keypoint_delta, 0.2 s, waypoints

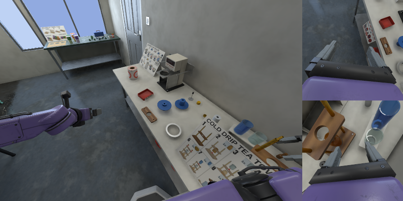R 655 532 196, -58 79 20, 33 0 94, 74. L -318 414 334, -11 71 70, 99 0 16, 94. Base. Camera 685, 0 70 71, 100 0 0

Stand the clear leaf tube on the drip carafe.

R484489503500498591579497537 L500500500500500501500500501 B500500500
